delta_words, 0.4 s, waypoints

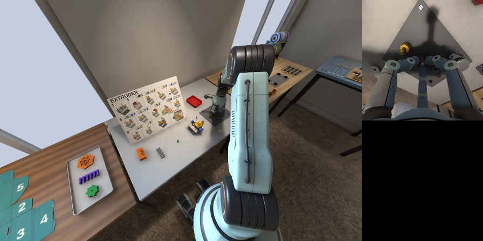R 249 636 604, 0 100 1, 67 -1 74, 16, tips 0 -17 147, 14 8 146, -14 8 146. Base. Head -36 51. Camera 1463, 0 78 63, 100 0 0

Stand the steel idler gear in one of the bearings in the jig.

R close 10t500506500i496498500m504498500 B500500500 E501500
